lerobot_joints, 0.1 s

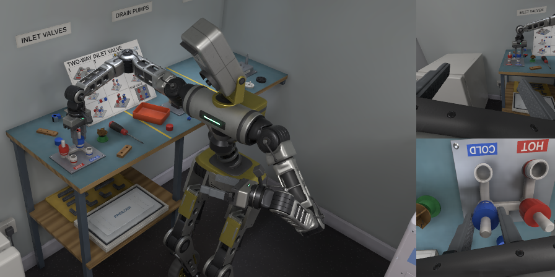R joints 49 97 -59 102 -87 80 -93, 325 -508 58, 0 0 -100, 99 16 0, 37. L joints 17 48 19 115 -55 75 -59, 388 229 304, 28 -96 -7, -91 -25 -34, 110. Torso joints 424. Base. Camera 1215 811 1154, -66 -49 -57, -64 76 8
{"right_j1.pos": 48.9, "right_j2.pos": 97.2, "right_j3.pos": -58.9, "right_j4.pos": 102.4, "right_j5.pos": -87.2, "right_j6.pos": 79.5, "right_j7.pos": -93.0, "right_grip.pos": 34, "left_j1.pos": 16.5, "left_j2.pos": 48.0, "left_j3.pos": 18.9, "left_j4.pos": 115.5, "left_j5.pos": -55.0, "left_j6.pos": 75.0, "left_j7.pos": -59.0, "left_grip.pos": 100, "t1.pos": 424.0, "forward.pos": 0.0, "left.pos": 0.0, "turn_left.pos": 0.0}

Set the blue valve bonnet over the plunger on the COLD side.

{"right_j1.pos": 48.7, "right_j2.pos": 97.2, "right_j3.pos": -59.2, "right_j4.pos": 102.3, "right_j5.pos": -87.3, "right_j6.pos": 78.9, "right_j7.pos": -93.1, "right_grip.pos": 25, "left_j1.pos": 16.6, "left_j2.pos": 48.0, "left_j3.pos": 18.8, "left_j4.pos": 115.5, "left_j5.pos": -55.1, "left_j6.pos": 74.9, "left_j7.pos": -58.9, "left_grip.pos": 100, "t1.pos": 423.8, "forward.pos": -0.3, "left.pos": 0.0, "turn_left.pos": 0.0}
